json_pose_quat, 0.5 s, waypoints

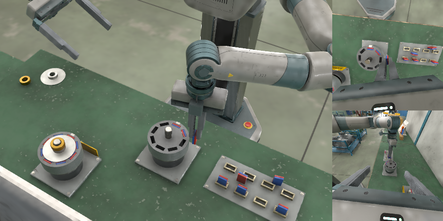R 627 -99 319, -4 86 -51, 100 1 -5, 128. L 630 240 148, 0 0 -100, -29 96 0, 9. Camera 1182 504 936, -55 -36 -75, -55 84 0
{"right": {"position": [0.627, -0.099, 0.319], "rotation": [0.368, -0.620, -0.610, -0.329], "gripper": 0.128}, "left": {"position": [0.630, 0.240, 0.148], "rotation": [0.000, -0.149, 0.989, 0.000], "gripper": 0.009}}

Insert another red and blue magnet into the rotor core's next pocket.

{"right": {"position": [0.627, -0.100, 0.319], "rotation": [0.368, -0.619, -0.610, -0.330]}, "left": {"position": [0.647, 0.210, 0.145], "rotation": [0.000, -0.031, 1.000, 0.001], "gripper": 0.000}}
